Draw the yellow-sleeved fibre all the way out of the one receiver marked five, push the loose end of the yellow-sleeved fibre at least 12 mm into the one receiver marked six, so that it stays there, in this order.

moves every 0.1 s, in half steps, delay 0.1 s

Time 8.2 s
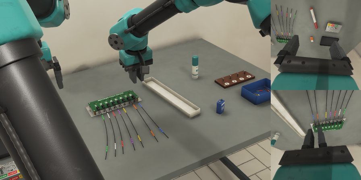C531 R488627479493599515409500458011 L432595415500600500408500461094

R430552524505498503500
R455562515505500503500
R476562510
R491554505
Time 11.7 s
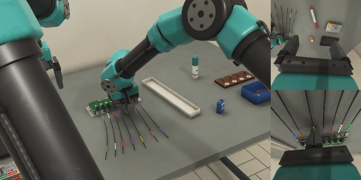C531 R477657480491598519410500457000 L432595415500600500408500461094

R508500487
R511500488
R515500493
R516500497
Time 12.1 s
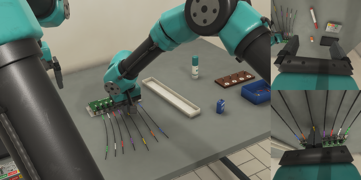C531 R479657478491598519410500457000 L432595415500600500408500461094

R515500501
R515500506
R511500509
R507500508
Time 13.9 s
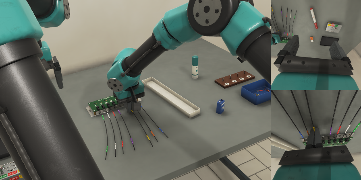C531 R482657482491598519410500457000 L432595415500600500408500461094

R494500508
R496500506
R497500505
R499500504
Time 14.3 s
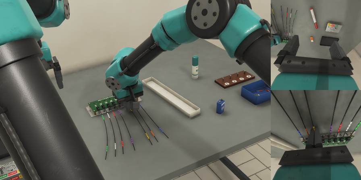C531 R481657484491598519410500457000 L432595415500600500408500461094

R499500504
R499500503
R499500503
hold
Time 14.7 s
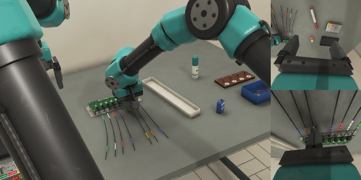C531 R481657485491598519410500457000 L432595415500600500408500461094

R500500500
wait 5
R500500500500500500510
R500500500500500500507
R500500500500500500506
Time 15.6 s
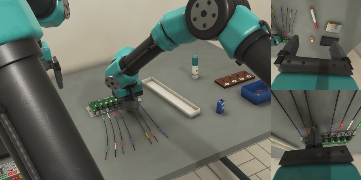C531 R481657485491598519410500457008 L432595415500600500408500461094

hold
hold
hold
R500494500
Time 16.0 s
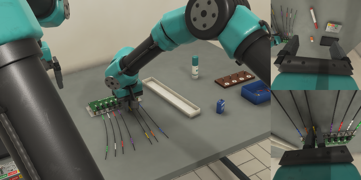C531 R481657485491598519410500457010 L432595415500600500408500461094

R500484500
R500466500
R501454497500500500510
R506442485
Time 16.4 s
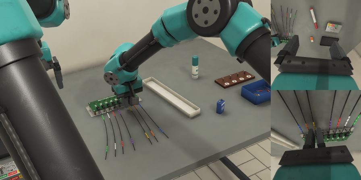C531 R481652485491598519409500457012 L432595415500600500408500461094

R513434470500500500517
R518432460
R521436455500500500513
R518446460
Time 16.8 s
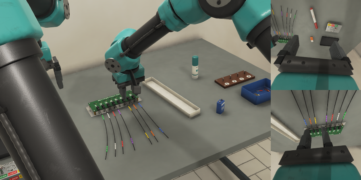C531 R484636477491598519409500458042 L432595415500600500408500461094

R514458468497500499503
R511474477
R506482487500500500500
R503492495
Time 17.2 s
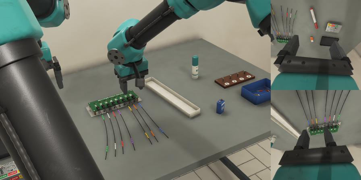C531 R487630471491598519409500457045 L432595415500600500408500461094

hold
hold
hold
hold
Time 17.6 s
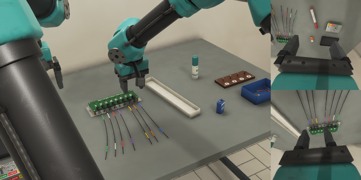C531 R487629471491598519409500457045 L432595415500600500408500461094

hold
hold
hold
hold
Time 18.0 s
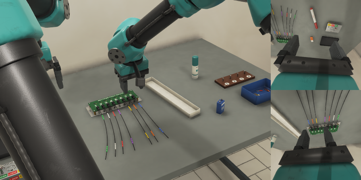C531 R487629471491598519409500457045 L432595415500600500408500461094

done
